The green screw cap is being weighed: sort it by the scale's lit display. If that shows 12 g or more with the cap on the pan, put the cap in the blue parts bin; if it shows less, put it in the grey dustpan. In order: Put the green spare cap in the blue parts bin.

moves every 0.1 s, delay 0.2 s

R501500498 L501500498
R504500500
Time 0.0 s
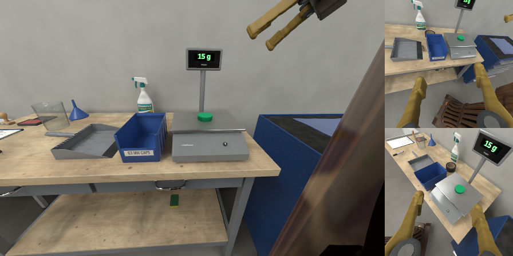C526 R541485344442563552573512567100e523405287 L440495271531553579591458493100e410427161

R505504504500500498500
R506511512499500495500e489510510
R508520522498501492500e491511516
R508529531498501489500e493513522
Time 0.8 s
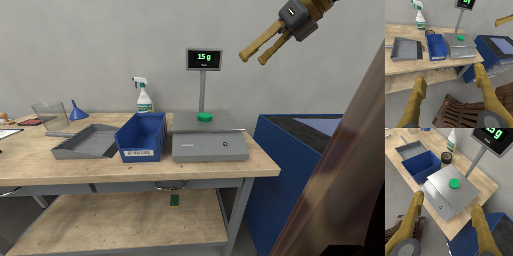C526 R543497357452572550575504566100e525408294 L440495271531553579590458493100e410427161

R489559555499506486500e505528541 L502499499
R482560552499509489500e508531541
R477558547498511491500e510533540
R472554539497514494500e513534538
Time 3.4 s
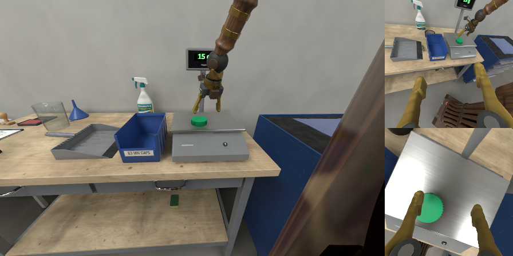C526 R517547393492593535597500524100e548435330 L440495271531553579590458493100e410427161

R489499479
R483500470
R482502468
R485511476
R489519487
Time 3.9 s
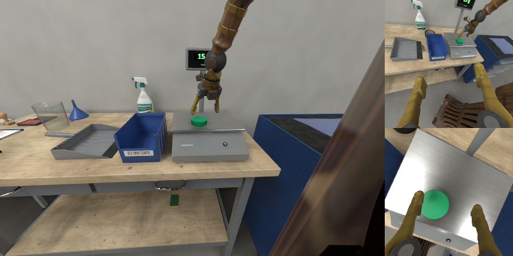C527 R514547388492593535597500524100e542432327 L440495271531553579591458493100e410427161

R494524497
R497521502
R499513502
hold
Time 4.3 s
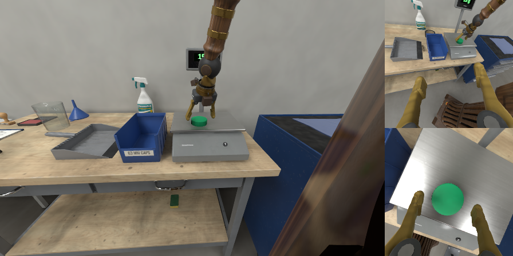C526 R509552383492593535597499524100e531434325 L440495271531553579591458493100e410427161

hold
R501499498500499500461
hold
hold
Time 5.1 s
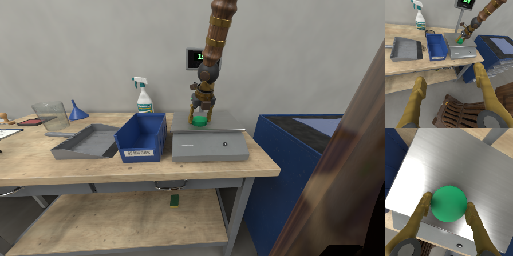C526 R509556384492593535597500524069e530437327 L440495271531553579590458493100e410427161

hold
R499488497
R495475496
R483463494
R470461491500501500500
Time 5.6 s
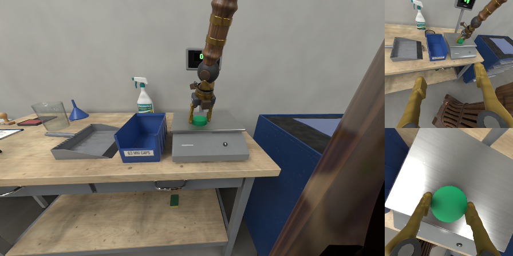C527 R509554384492593535597500524069e531436327 L440495271531553579590458493100e410427161

R454470488501501500500
R444481486501501500500
R437492484501501500500
R436497484501501501500
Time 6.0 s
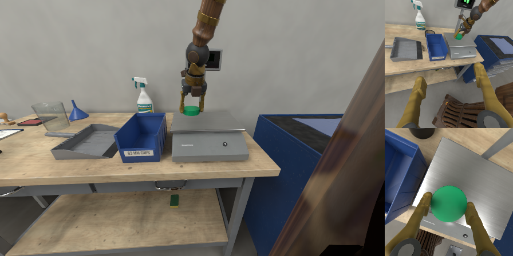C526 R497542382492593535597500523069e531429322 L440495271531553579591458493100e410427161

R436499483
R437499484501501501500
R437500484e458536495
R440502484501501501500
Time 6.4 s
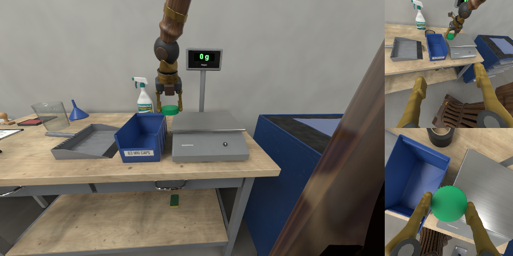C526 R475541377492593536598500522069e518431317 L440495271531553579591458493100e410427161

R449506485
R462508488
R478507492500500501500
hold
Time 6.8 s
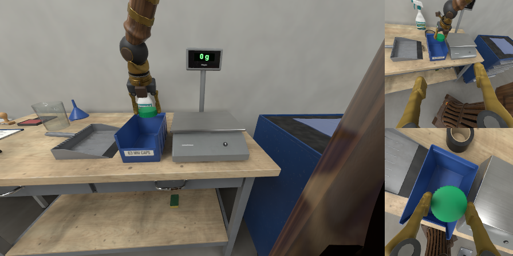C526 R455542372493593537598500520069e506437312 L440495271531553579590458493100e410427161

hold
hold
hold
hold
R502499499
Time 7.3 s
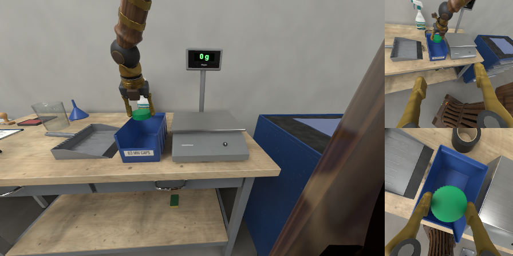C526 R450543371492593536598501520069e502441312 L440495271531553579590458493100e410427161

hold
R502499499
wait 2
R501512498
R501526498
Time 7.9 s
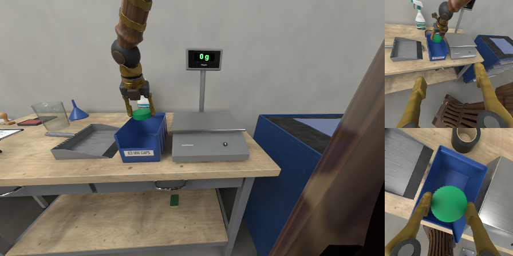C526 R450543372492593536598500520069e502441312 L440495271531553579590458493100e410427161

R501542497
R501550497
R501555497
R502556497501499500500
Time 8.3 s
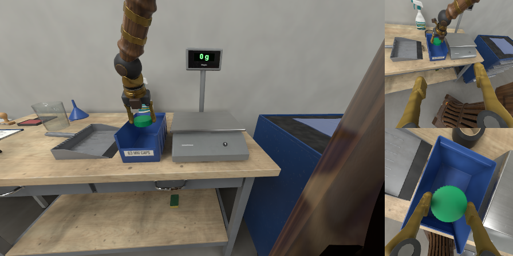C526 R450553372493593536598500520069e500446313 L440495271531553579590458493100e410427161

R502551497
R502544496
R501532496
R501522496
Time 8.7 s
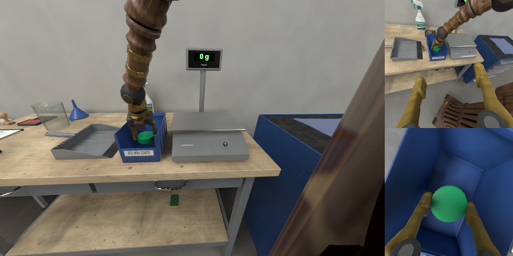C527 R450573372493593536598500520069e496462314 L440495271531553579591458493100e410427161

R502511496
hold
hold
hold
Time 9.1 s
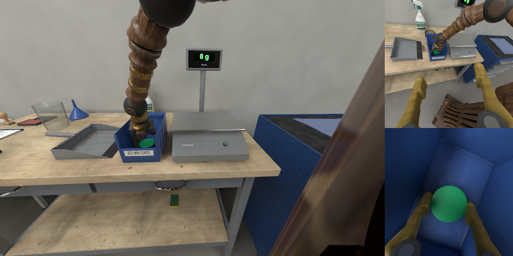C527 R451581372493593537598500520069e495471315 L440495271531553579590458493100e410427161

R501499496500500500513
hold
hold
hold
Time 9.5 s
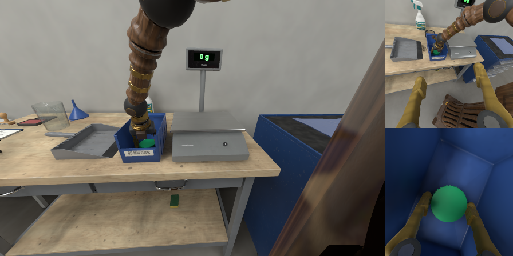C526 R451581372493593536598500520079e495471315 L440495271531553579590458493100e410427161

R501496496
R501486496
R501473496
R500457496
R501446496
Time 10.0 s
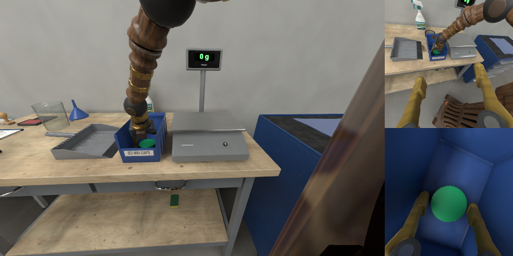C527 R451580372493593536598500520082e495470315 L440495271531553579590458493100e410427161

R501438497
R501435497
R502434496
R505436493500500500517
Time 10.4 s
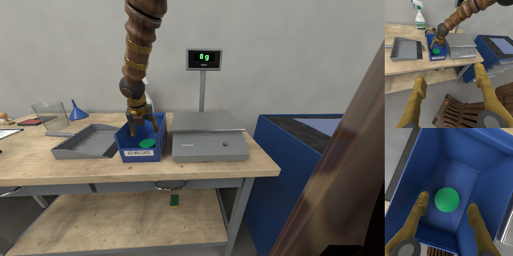C526 R451563372492593537598500520082e497455314 L440495271531553579590458493100e410427161

R512442486
R519451478
R522464475
R520476476
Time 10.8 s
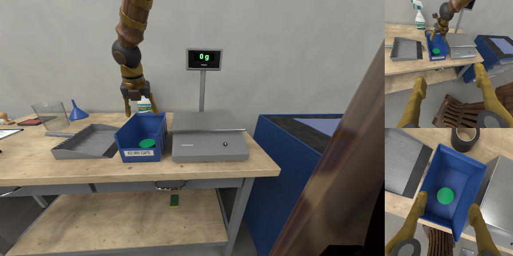C527 R452541370492593537598500520096e503438311 L440495271531553579590458493100e410427161

R514488484
hold
R503499497
hold
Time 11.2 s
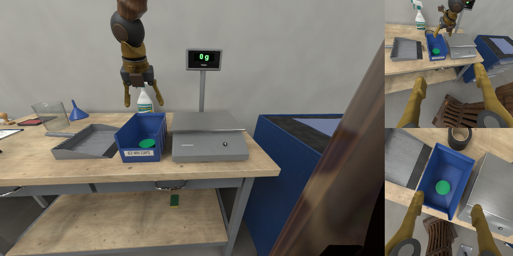C526 R458531363492593537598500520099e508426305 L440495271531553579590458493100e410427161

hold
hold
hold
R501499497
hold
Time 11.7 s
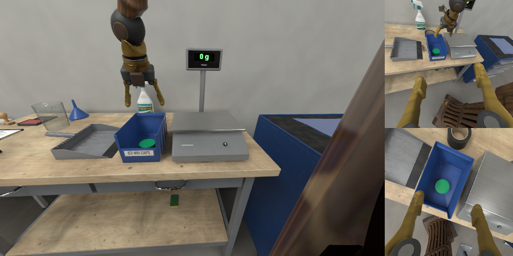C526 R459531363493593537598500520099e508425305 L440495271531553579590458493100e410427161

hold
hold
hold
hold
hold
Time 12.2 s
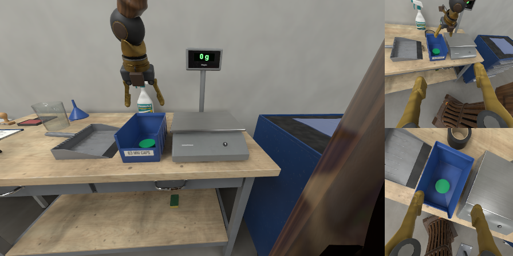C526 R459531362493593537598500520099e508425304 L440495271531553579590458493100e410427161

hold
hold
hold
hold
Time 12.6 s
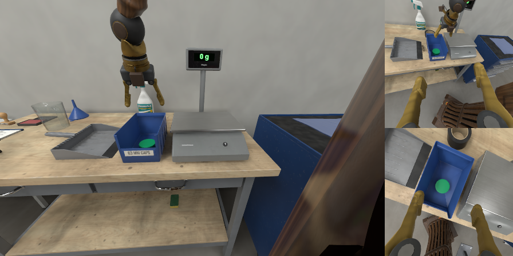C526 R459531362493593537598500520099e508425304 L440495271531553579590458493100e410427161

hold
hold
hold
hold
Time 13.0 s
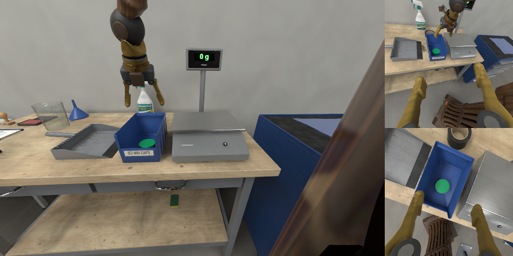C526 R459531362493593537598500520099e508425304 L440495271531553579590458493100e410427161

done
